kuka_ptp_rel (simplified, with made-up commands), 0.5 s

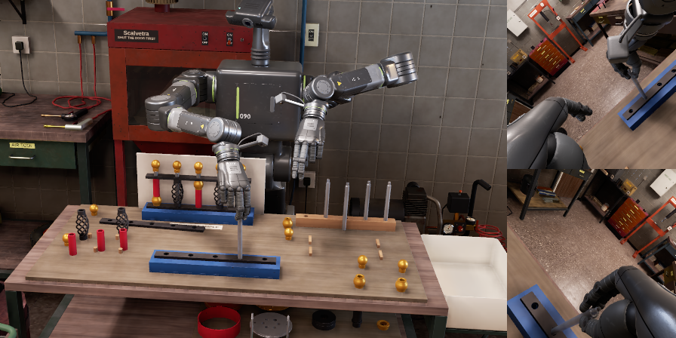R joints 90 11 -85 58 65 -57 33, 671 -4 1054, 9 3 -100, 94 34 9, 2, tips 16 37 124, 24 54 125, 6 55 125, -10 43 56, -22 41 51. L joints 123 42 -115 105 76 -57 61, 533 150 1135, 8 -2 -100, -98 17 -9, 96, tips 15 12 123, 24 -106 124, 6 -106 125, -10 -40 66, -21 -39 60. Torso joints 342. Base. Camera 2189 118 1755, -93 -6 -35, -7 100 3

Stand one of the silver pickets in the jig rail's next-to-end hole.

R: PTP_REL {A1 -0.35, A2 0.03, A3 -1.61, A4 0.30, A5 -0.02, A6 1.35, A7 1.10}
R: GRIP(0.0)
R: SET_thumb({thumb_x -1.6, thumb_y 0.2, thumb_z 0.7})
R: SET_middle({middle_x 0.4, middle_y 1.2, middle_z 0.6})
L: PTP_REL {A1 -0.05, A2 -0.01, A3 -0.03, A4 0.01, A5 -0.06, A6 0.03, A7 0.05}
L: GRIP(95.5)
